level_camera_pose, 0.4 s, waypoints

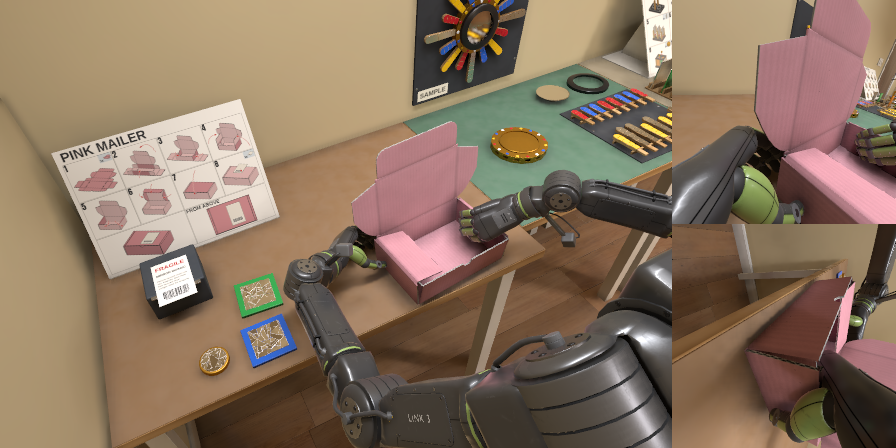R 260 764 745, -27 69 68, -85 17 -50, 5, tips 16 35 125, 21 56 126, 4 54 125, -13 52 122, -27 56 109. L 39 746 672, 77 60 20, 9 21 -97, 43, tips 14 -16 124, 21 -75 125, 4 -74 125, -13 -75 122, -27 -78 109. Base. Camera 786, -5 70 71, 100 8 0
R565691436473569568415517450005t500500500i500500500m500500500r500500500l500500500 L510687418577560520509521403043t500500500i500500500m500500500r500500500l500500500 B500500500

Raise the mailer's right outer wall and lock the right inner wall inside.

R565693436474569568415518450000t502511497i500496499m500498499r500499499 L511687417577560520509521403037t501494500m500502500r500504500l500505500
